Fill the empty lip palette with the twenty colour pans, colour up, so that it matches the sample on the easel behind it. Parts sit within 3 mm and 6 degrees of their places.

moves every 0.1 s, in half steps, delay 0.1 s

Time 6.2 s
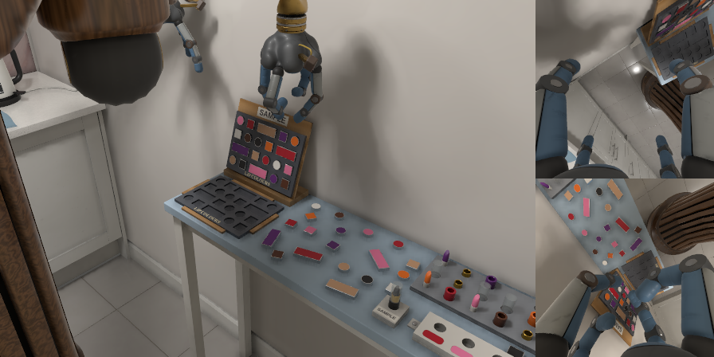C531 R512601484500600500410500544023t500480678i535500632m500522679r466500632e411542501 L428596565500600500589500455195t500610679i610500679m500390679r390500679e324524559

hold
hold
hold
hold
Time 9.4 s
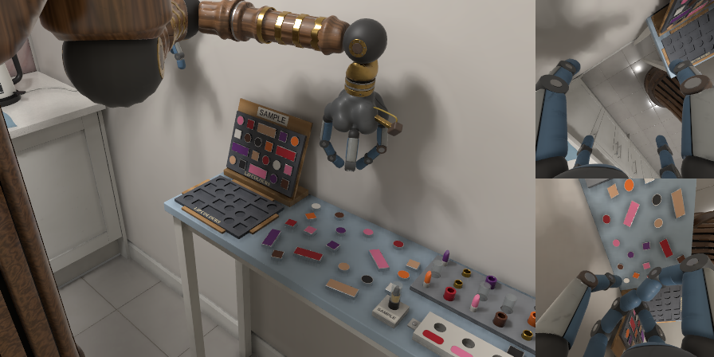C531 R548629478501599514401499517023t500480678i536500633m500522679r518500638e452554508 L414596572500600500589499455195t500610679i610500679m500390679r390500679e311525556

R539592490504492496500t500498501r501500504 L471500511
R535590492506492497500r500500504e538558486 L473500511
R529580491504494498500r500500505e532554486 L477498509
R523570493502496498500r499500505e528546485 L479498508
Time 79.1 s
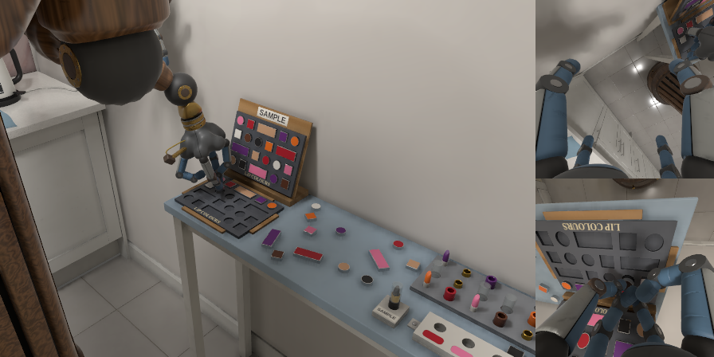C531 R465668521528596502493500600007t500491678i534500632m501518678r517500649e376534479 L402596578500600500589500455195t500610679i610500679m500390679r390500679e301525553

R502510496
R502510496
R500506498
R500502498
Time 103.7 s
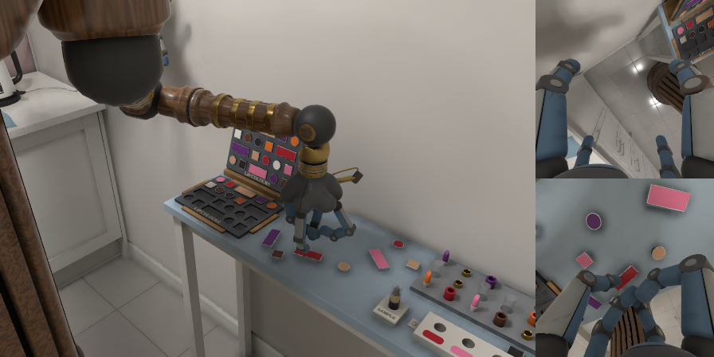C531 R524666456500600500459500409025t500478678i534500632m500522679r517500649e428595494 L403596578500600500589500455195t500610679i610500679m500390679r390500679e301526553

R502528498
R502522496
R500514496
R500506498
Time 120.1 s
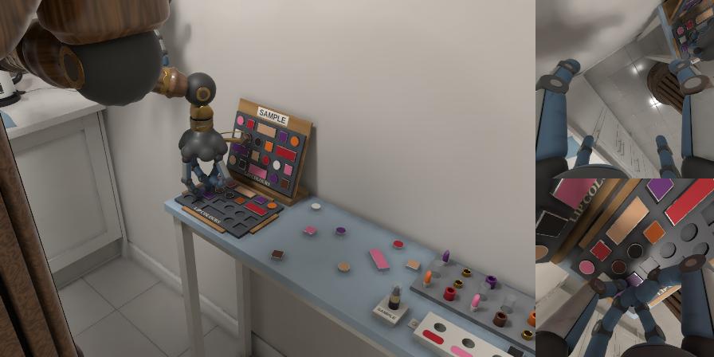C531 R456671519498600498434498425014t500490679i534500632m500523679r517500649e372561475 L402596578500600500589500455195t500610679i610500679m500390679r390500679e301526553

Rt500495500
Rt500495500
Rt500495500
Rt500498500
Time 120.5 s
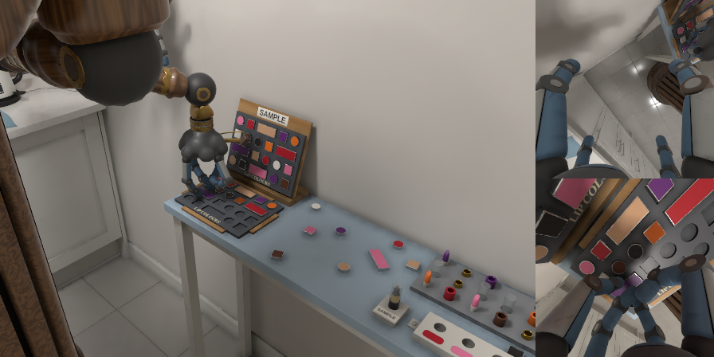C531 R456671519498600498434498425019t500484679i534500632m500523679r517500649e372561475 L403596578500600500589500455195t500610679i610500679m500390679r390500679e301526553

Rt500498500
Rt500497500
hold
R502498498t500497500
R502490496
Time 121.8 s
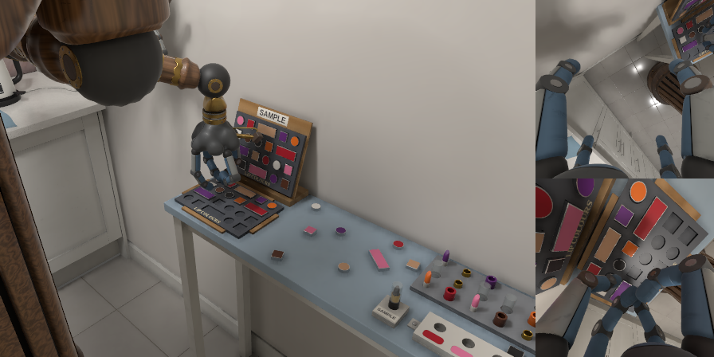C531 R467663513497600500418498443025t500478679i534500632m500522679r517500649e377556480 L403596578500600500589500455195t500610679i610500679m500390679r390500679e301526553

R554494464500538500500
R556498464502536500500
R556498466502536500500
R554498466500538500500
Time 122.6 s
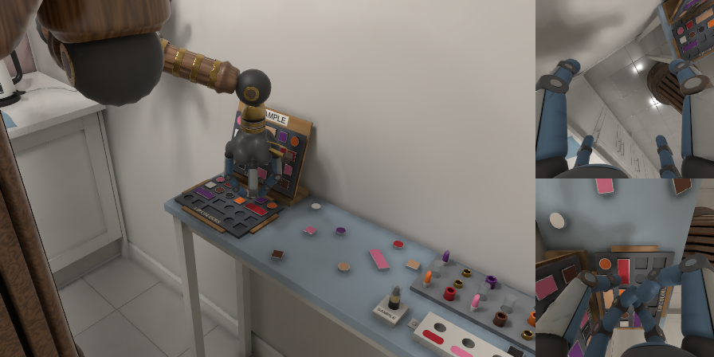C531 R491661499498600503400498497025t500478679i534500632m500522679r517500649e395555493 L403596578500600500589500455195t500610679i610500679m500390679r390500679e301525553

R556498464500538500500
R556498466500536498500
R554500466500536498500
R554500466502538498500
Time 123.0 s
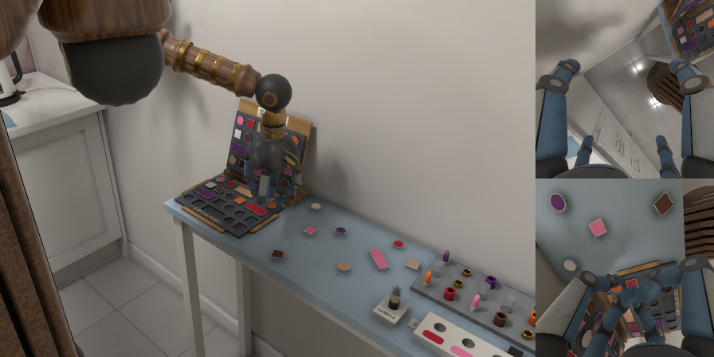C531 R504661492499600504404498526025t500478679i534500632m500522679r517500649e407555499 L403596578500600500589500455195t500610679i610500679m500390679r390500679e301526553

R554500466502538498500
R554500466500536498500
R554498466500536498500
R554498466502538498500
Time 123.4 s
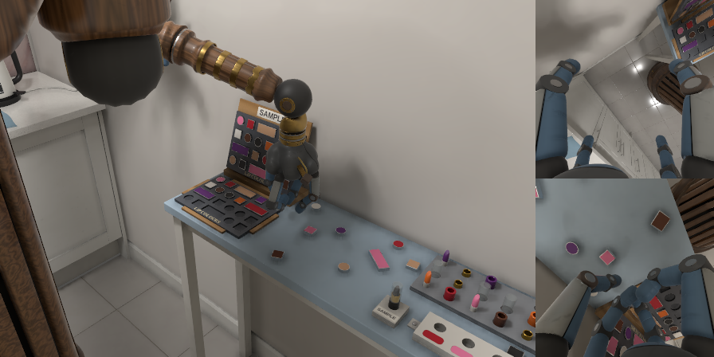C531 R516661485501600505415499553025t500478679i534500632m500522679r517500649e420555504 L403596578500600500589500455195t500610679i610500679m500390679r390500679e301526553

R554500466502538498500
R554500466500536500500
R554498466500536500500
R554498466500538498500
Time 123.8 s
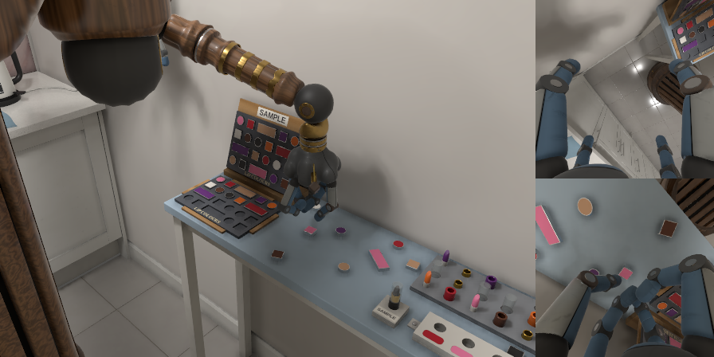C531 R528661478503600505434498575025t500478679i534500632m500522679r517500649e435554507 L403596578500600500589500455195t500610679i610500679m500390679r390500679e301526553

R554500466500538498500e554506504
R554500466500536498500
R554498466500536498500
R554498468500536498500
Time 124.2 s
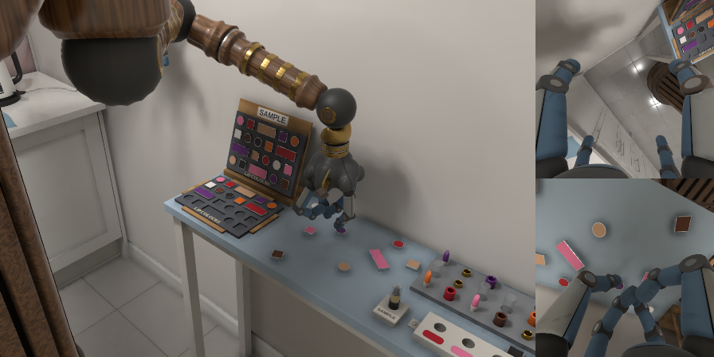C531 R540661471505600504459499591025t500478679i534500632m500522679r517500649e448554508 L403596578500600500589500455195t500610679i610500679m500390679r390500679e301525553

R554500468500538498500
R554500466500538498500
R554498466500536498500
R554498466500536498500
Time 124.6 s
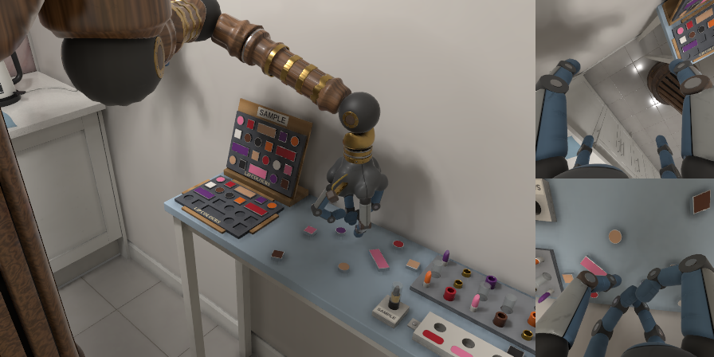C531 R553661465507600502487499599025t500478679i534500632m500522679r517500649e462553508 L403596578500600500589500455195t500610679i610500679m500390679r390500679e301526553

R554500468500538498500
R554500468498538498500
R554500466498536498500
R556500466500536498500
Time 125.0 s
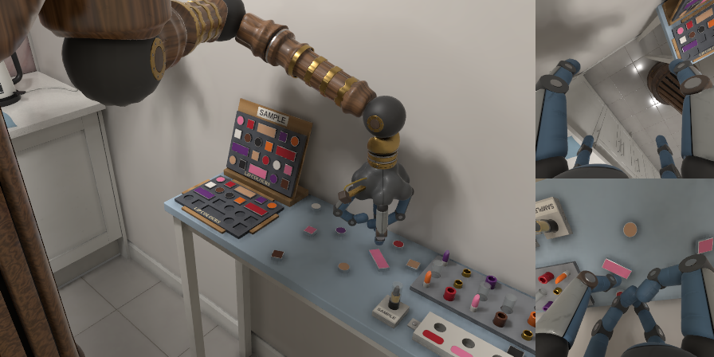C531 R565661458508600499516500599025t500478679i534500632m500522679r517500649e475553506 L403596578500600500589500455195t500610679i610500679m500390679r390500679e301526553

R554502468500536498500
R548504471500532498500
R539504474498528498500
R530506481498522498500
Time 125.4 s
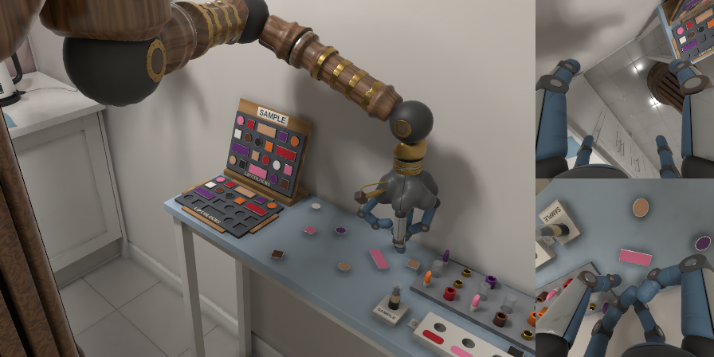C531 R577662451509600496542500591025t500478679i534500632m500522679r517500649e488553502 L403596578500600500589500455195t500610679i610500679m500390679r390500679e301526553

R522508486500514498500
R513508491500508498500
R505506494500504500500
R500504496
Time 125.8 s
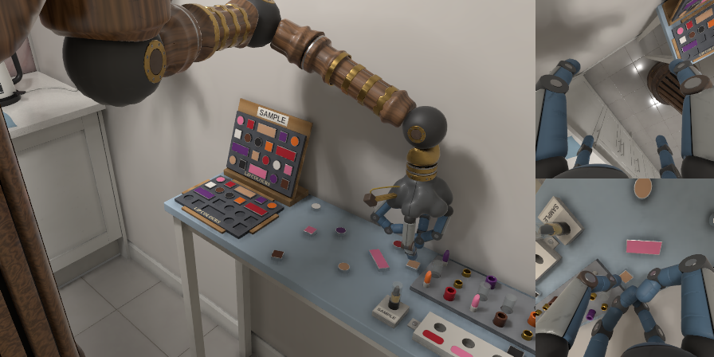C531 R582664448509599494553500585025t500478679i534500632m500522679r517500649e493555500 L403596578500600500589500455195t500610679i610500679m500390679r390500679e301526553

hold
hold
hold
R500510500500502500500
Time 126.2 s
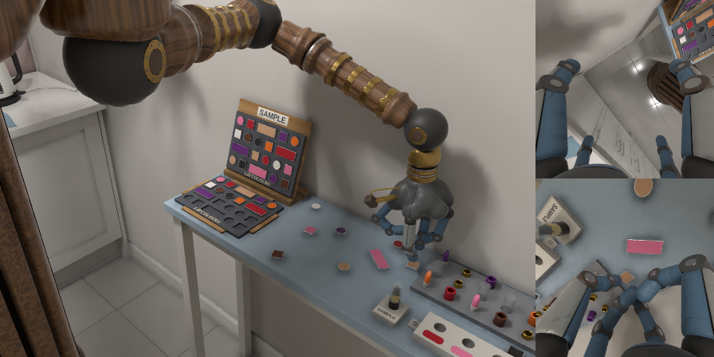C531 R582664448509599494553500585025t500478679i534500632m500522679r517500649e493555500 L403596578500600500589500455195t500610679i610500679m500390679r390500679e301526553

R500522500
R500528498e498526498
R500528498e498526498
R500522500
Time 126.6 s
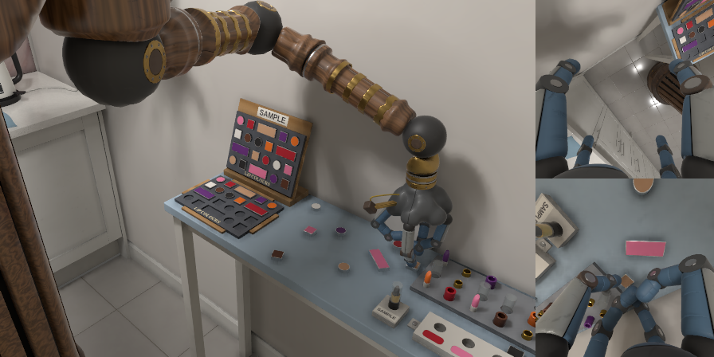C531 R582669448508599494554501584025t500478679i534500632m500522679r517500649e493558499 L403596578500600500589500455195t500610679i610500679m500390679r390500679e301526553

R498512498
R498504498
hold
hold
Rt500504500m500497500
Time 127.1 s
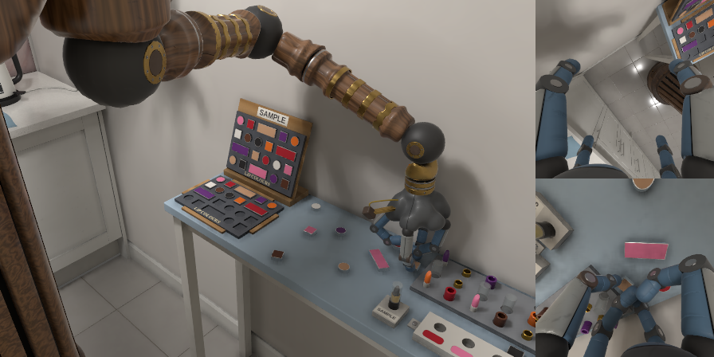C531 R582672448508599494554500584025t500478679i534500632m500522679r517500649e494560499 L403596578500600500589500455195t500610679i610500679m500390679r390500679e301526553

Rt500506499m500494498
Rt500506499m500494497
Rt500506499m500493497
Rt500507498m500494497
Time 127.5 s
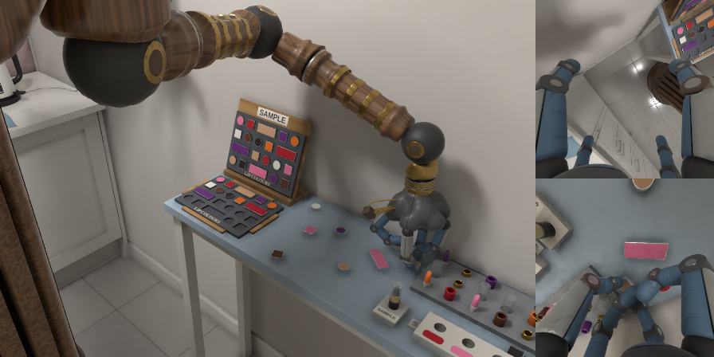C531 R582672448509599494554500584013t500484678i534500632m500517677r517500649e494560499 L403596578500600500589500455195t500610679i610500679m500390679r390500679e301526553

Rt500507498
Rt500506499m500494498
hold
Rt500507497
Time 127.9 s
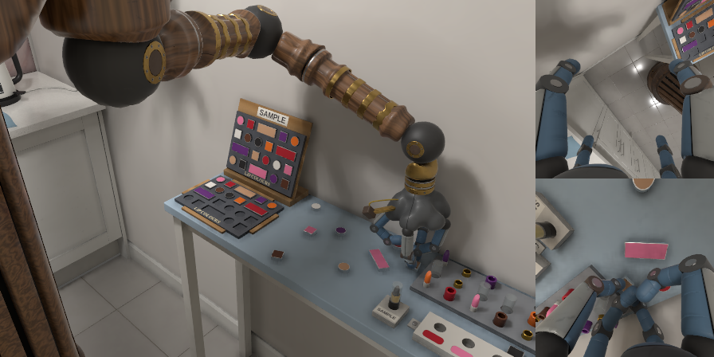C531 R582672448509599494554500584008t500489678i534500632m500516677r517500649e494560499 L403596578500600500589500455195t500610679i610500679m500390679r390500679e301526553

R500502498t500508496m500493496
L500498498
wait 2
R500498498
R500494498
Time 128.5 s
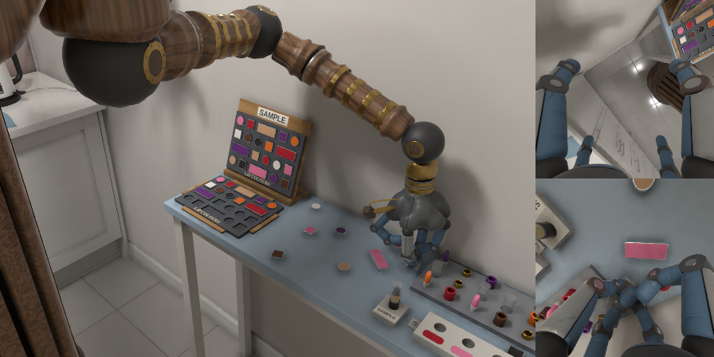C531 R582672448509599494554500584007t500490678i534500632m500517678r517500649e494560499 L403596578500600500589500455195t500610679i610500679m500390679r390500679e301526553

R498490498
R494486501
R487480505500496500500
R477478509500492500500
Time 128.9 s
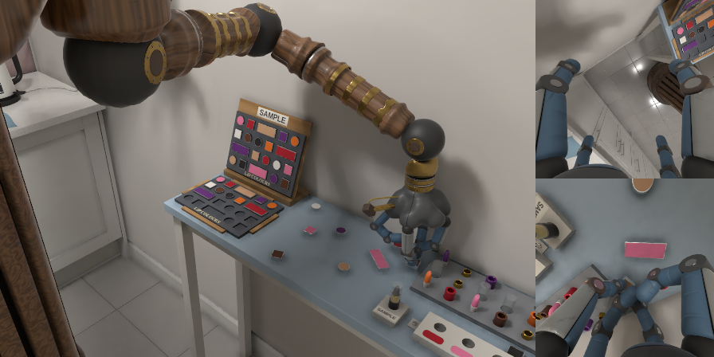C531 R582670448509599494554500584007t500490678i534500632m500517678r517500649e493559500 L403596578500600500589500455195t500610679i610500679m500390679r390500679e301526553

R462478518500486500500
R449482524500482500500
R436488531500478500500
R425492536500474500500
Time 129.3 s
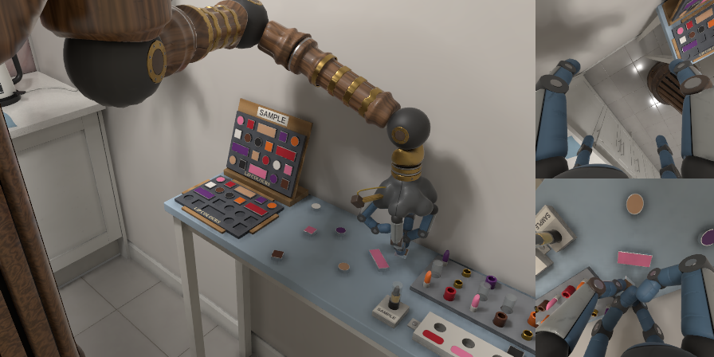C531 R574665452510599495545500589007t500490678i534500632m500517678r517500649e484555503 L403596578500600500589500455195t500610679i610500679m500390679r390500679e301526553

R417496541500470500500
R410500544500468502500
R406500546500468502500e396498512
R408500546500468500500e393502506
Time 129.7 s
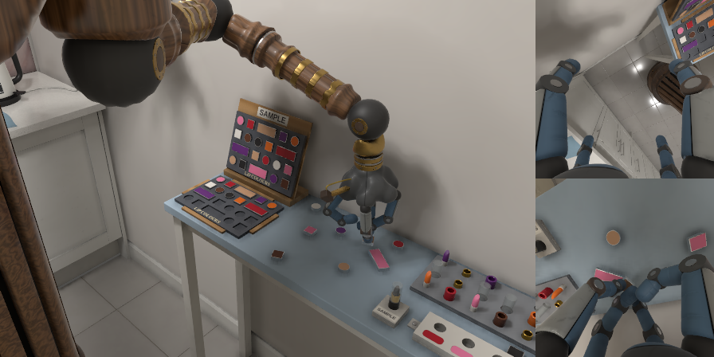C531 R556664462511599497524500597007t500490678i534500632m500517678r517500649e464553508 L403596578500600500589500455195t500610679i610500679m500390679r390500679e301526553

R408500544500466502500
R408500546500466502500
R408500546502468502500
R408500546502468502500
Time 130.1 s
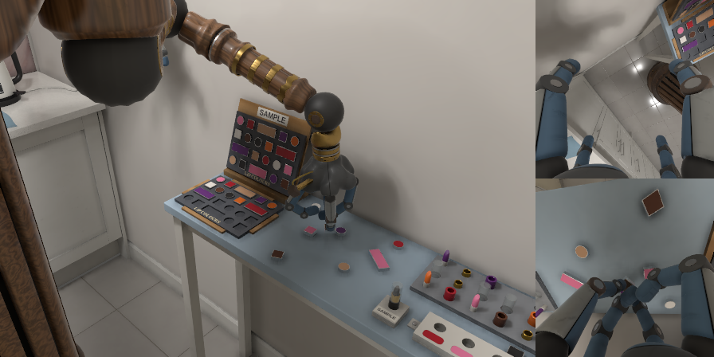C531 R535664473511599500498500600007t500490678i534500632m500517678r517500649e439552508 L402596578500600500589500455195t500610679i610500679m500390679r390500679e301526553

R408500544500466500500
R410502546500466500500
R410500546500468502500
R408500546500468502500e406492463
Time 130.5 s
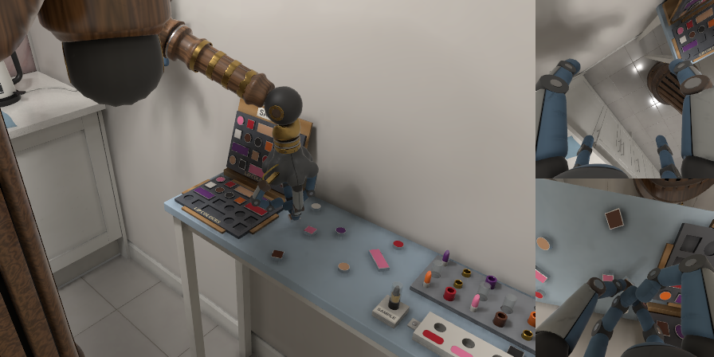C531 R514664483511599503473500596007t500490678i534500632m500517678r517500649e415549503 L402596578500600500589500455195t500610679i610500679m500390679r390500679e301526553

R408500544500468502500
R408500544500466500500
R410500546502466500500
R412500544502468502500
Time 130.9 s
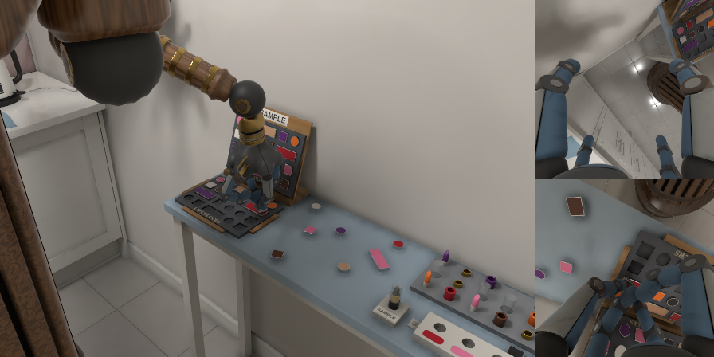C531 R493665494510599505449501586007t500490678i534500632m500517678r517500649e394546493 L402596578500600500589500455195t500610679i610500679m500390679r390500679e301525553

R419500541500472502500
R430502534500474500500
R447506526502480500500
R460508520502486502500
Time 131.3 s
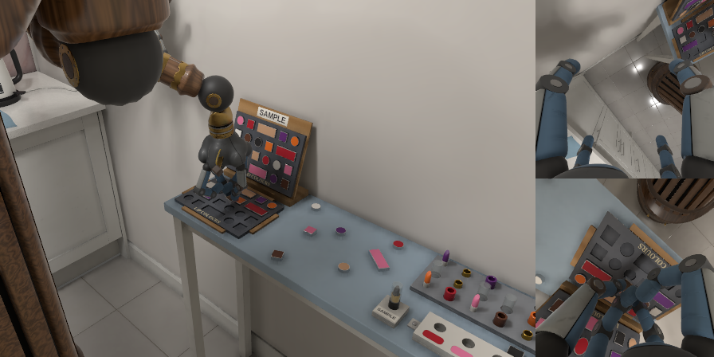C531 R474665503508599507431501572007t500490678i534500632m500517678r517500649e380543483 L402596578500600500589500455195t500610679i610500679m500390679r390500679e301525553

R474508513500490502500
R485508506500494500500
R492506501502496500500
R496504500
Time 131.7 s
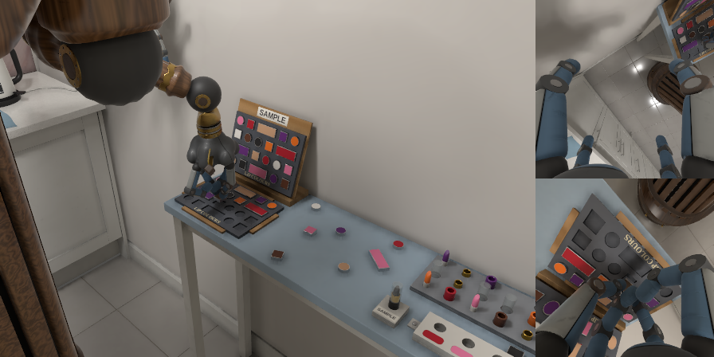C531 R467667507507599507425500566007t500490678i534500632m500517678r517500649e376543480 L403596578500600500589500455195t500610679i610500679m500390679r390500679e302525553

R500502498
hold
hold
R500502498
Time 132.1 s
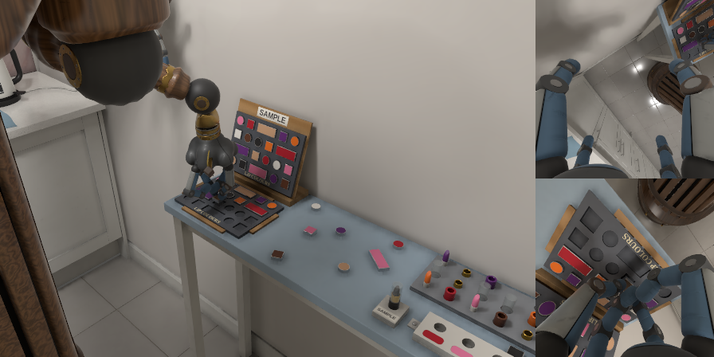C531 R467668507507599508424500565007t500490678i534500632m500517678r517500649e376544480 L402596578500600500589500455195t500610679i610500679m500390679r390500679e301525553

R500504498
R500508498
R500510498
R500510498
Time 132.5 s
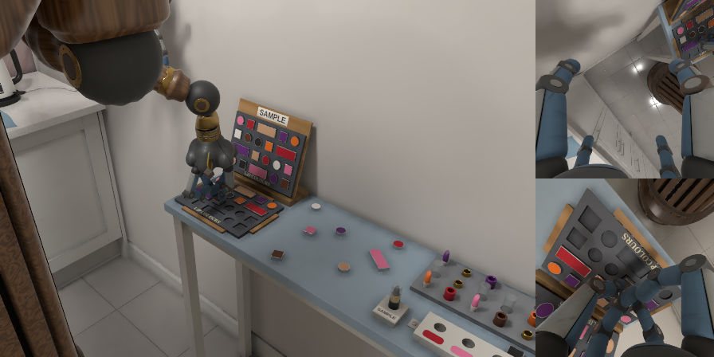C531 R467669508507599508424500565007t500490678i534500632m500517678r517500649e376545480 L402596578500600500589500455195t500610679i610500679m500390679r390500679e301525553

R500508496
R500504496500500500500
hold
hold
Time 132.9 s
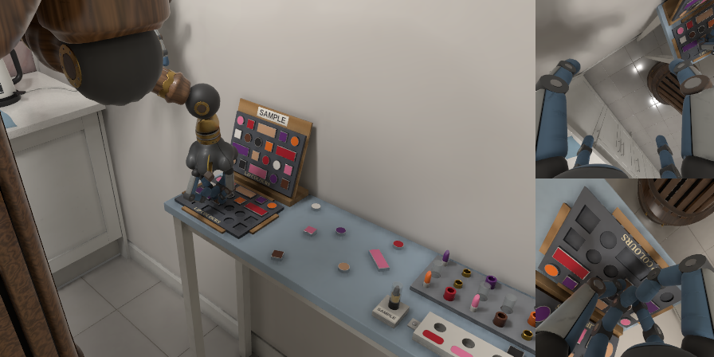C531 R467671507507599508424500565007t500490678i534500632m500517678r517500649e376546480 L402596578500600500589500455195t500610679i610500679m500390679r390500679e301525553

Rt500495500m500503500
hold
hold
Rt500495501m500504500
Rt500495500m500503501
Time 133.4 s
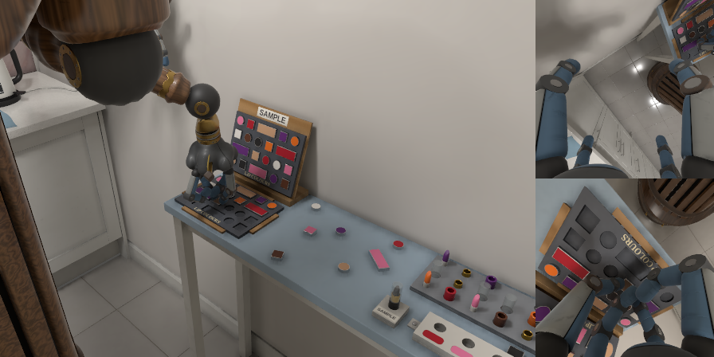C531 R467671507507599508424500565014t500486678i534500632m500520678r517500649e376546480 L403596578500600500589500455195t500610679i610500679m500390679r390500679e301525553

Rt500495500
Rt500495500m500501501
hold
hold
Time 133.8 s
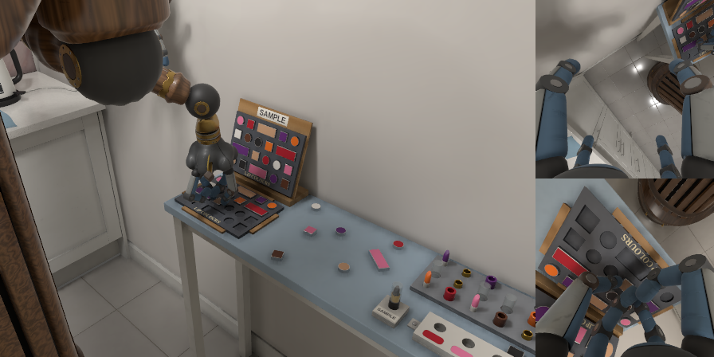C531 R467671507507599508424500565023t500480678i534500632m500523679r517500649e376546480 L402596578500600500589500455195t500610679i610500679m500390679r390500679e301525553

R504492496
R509482495
R517474490500502500500
R530470485500504500500
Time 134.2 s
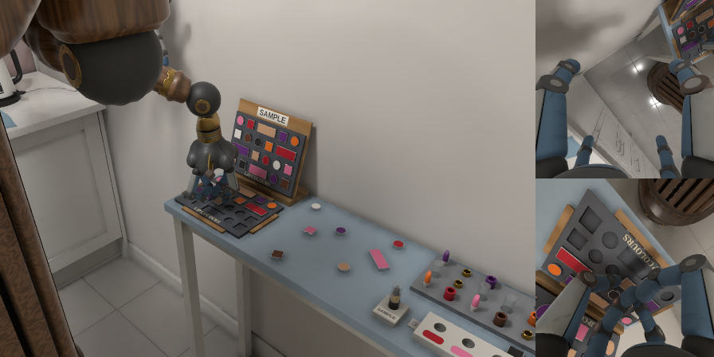C531 R468669507507599508424500565025t500478678i534500632m500523679r517500649e376545480 L402596578500600500589500455195t500610679i610500679m500390679r390500679e301525553

R551470478502508498500
R568476471502510498500
R582484465502510498500
R593488462502512496500
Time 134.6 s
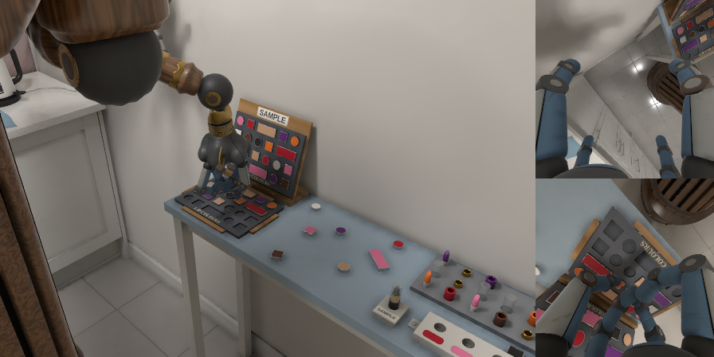C531 R478663503508599509428500569025t500478678i534500632m500523679r517500649e382543485 L402596578500600500589500455195t500610679i610500679m500390679r390500679e301525553

R595494460504514496500e566534542
R595498459504514496500
R595500459502514496500
R595500460502512496500
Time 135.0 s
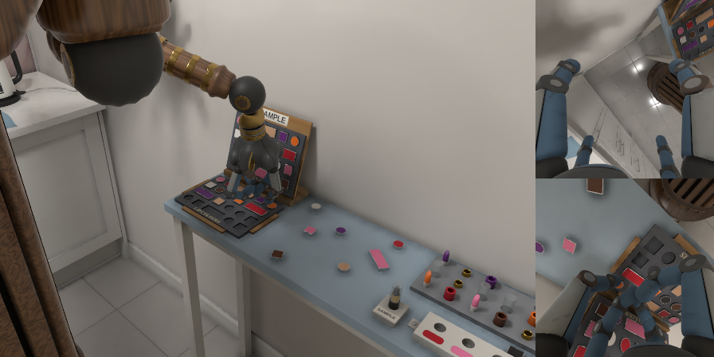C531 R499661495511599510435500576025t500478678i534500632m500523679r517500649e397549495 L403596578500600500589500455195t500610679i610500679m500390679r390500679e301526553

R597498461503512494500
R595498459503514494500
R595500459502514496500
R595500460502514496500
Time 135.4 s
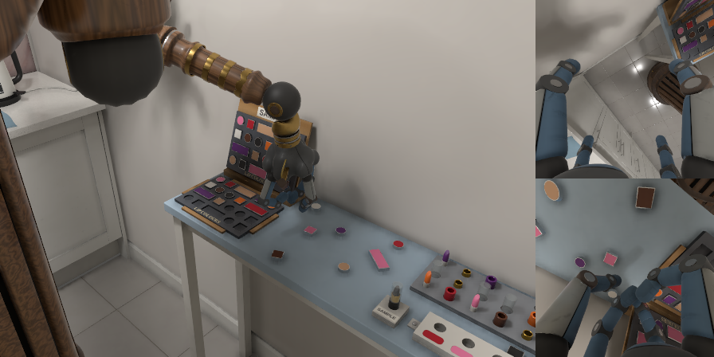C531 R521661487515598510443500582025t500478678i534500632m500523679r517500649e416555503 L403596578500600500589500455195t500610679i610500679m500390679r390500679e301526553

R595498460503512494500
R595498459503512494500
R595500459503514494500
R595500459503514494500
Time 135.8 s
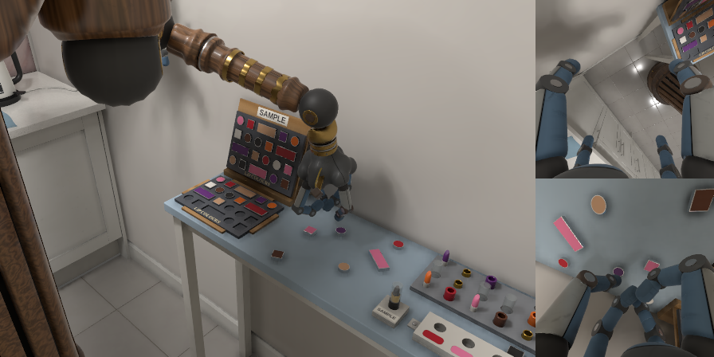C531 R542661479519598510452500588025t500478678i534500632m500523679r517500649e437560507 L403596578500600500589500455195t500610679i610500679m500390679r390500679e301526553

R595498460502514496500
R593498462502514496500e587520494
R584502465503512494500
R570506470501508494500
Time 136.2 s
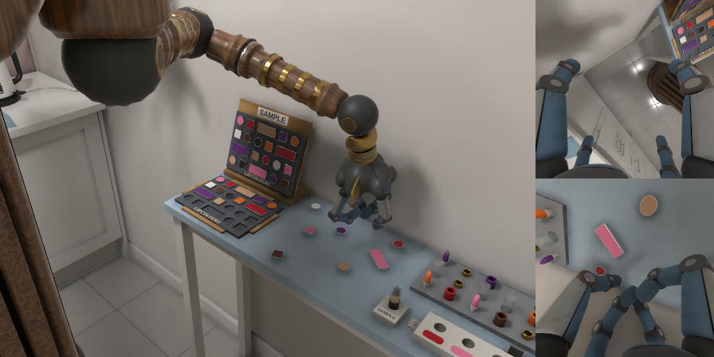C531 R564661471523597510462500592025t500478678i534500632m500523679r517500649e459563507 L403596578500600500589500455195t500610679i610500679m500390679r390500679e301526553

R551506478500506496500
R536510484500506496500
R521510490
R509508493
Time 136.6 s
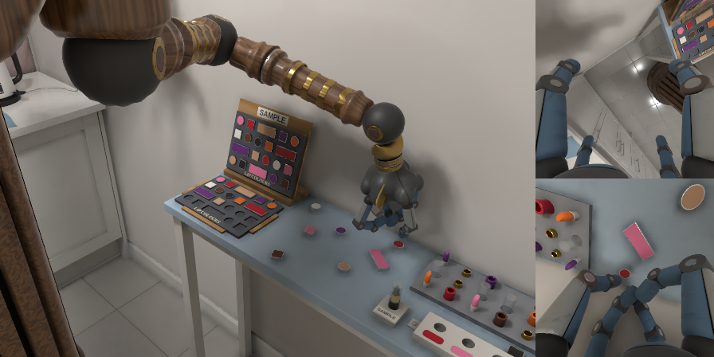C531 R577663466526596509467500594025t500478678i534500632m500523679r517500649e470566505 L403596578500600500589500455195t500610679i610500679m500390679r390500679e301526553

hold
hold
hold
R500512500
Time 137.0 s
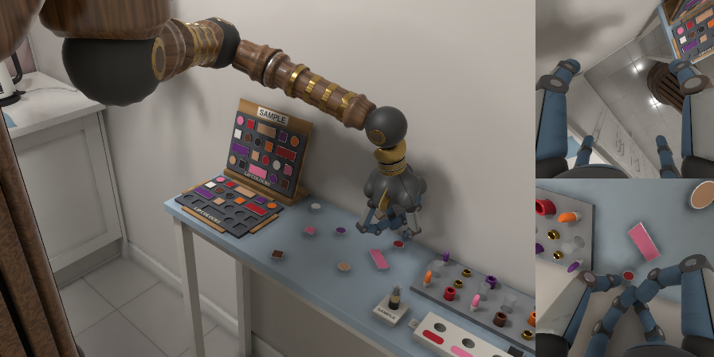C531 R578664465526596509467501594025t500478678i534500632m500523679r517500649e471567505 L403596578500600500589500455195t500610679i610500679m500390679r390500679e301526553

R500524500
R500528498
R500528496
R500522498
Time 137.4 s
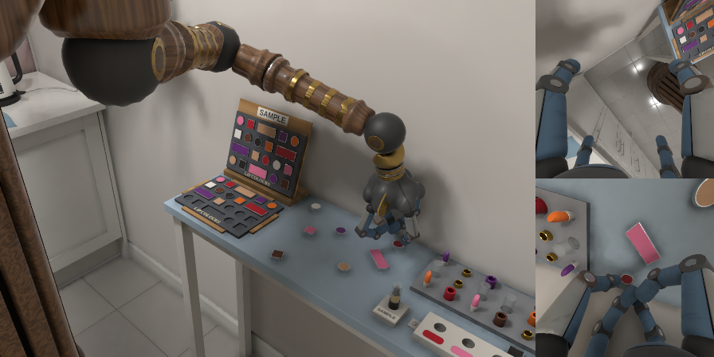C531 R578669466526596509467500594025t500478678i534500632m500523679r517500649e471570504 L403596578500600500589500455195t500610679i610500679m500390679r390500679e301526553

R500514498502502500500
hold
hold
hold
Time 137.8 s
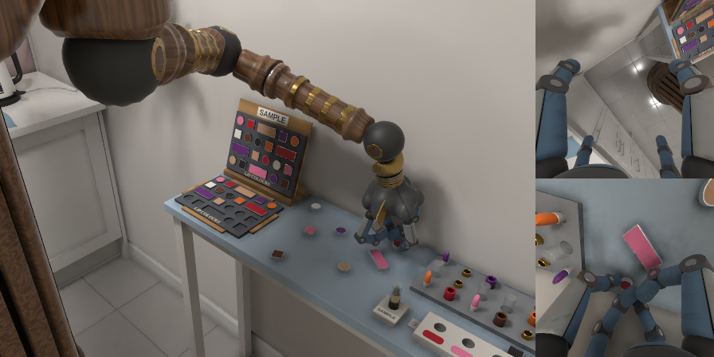C531 R578672466526596509468500595025t500478678i534500632m500523679r517500649e471572503 L403596578500600500589500455195t500610679i610500679m500390679r390500679e301526553

Rt500506499m500496499
R500500498m500494498
Rt500506499m500494498
Rt500506499m500494498
Rt500506499m500494498
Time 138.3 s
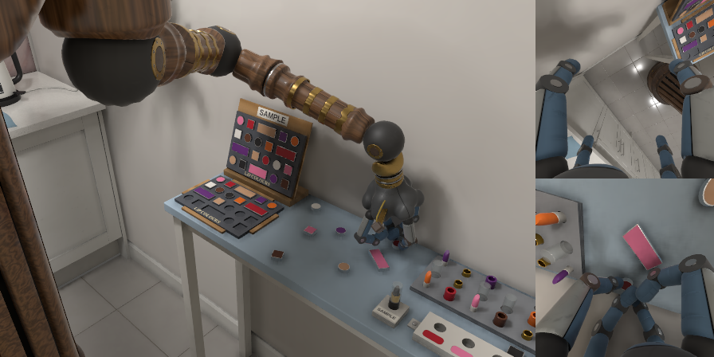C531 R578672466526596509468500595014t500484678i534500632m500518678r517500649e471572503 L403596578500600500589500455195t500610679i610500679m500390679r390500679e301526553

Rt500506499m500494497
Rt500506499m500493496
hold
Rt500507498
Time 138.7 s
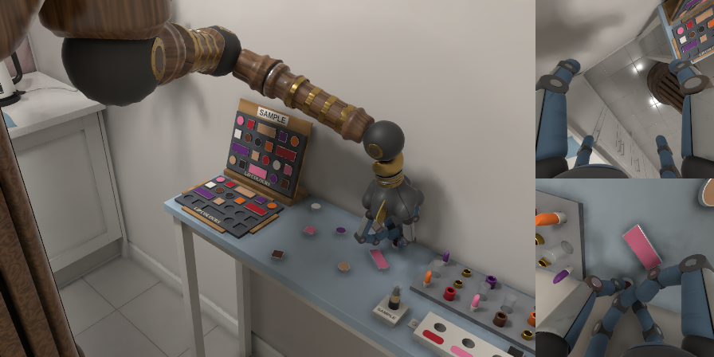C531 R578672465526596509468500595008t500488678i534500632m500516677r517500649e471572503 L403596578500600500589500455195t500610679i610500679m500390679r390500679e301526553

Rt500508496
Rt500508496
hold
hold
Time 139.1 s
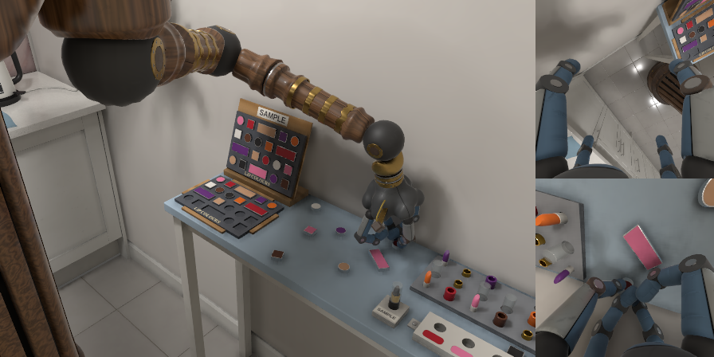C531 R578672465527596509468500595007t500490678i534500632m500517677r517500649e471572504 L403596578500600500589500455195t500610679i610500679m500390679r390500679e301526553

R500498500
R500494500
R498490498
R494486499
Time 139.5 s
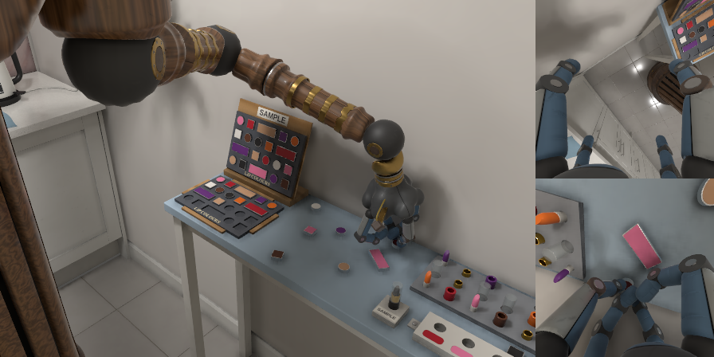C531 R578671466526596509468500595007t500490678i534500632m500517678r517500649e471571504 L403596578500600500589500455195t500610679i610500679m500390679r390500679e301526553

R486480502
R475478507
R460478512500502500500
R446482516500504500500
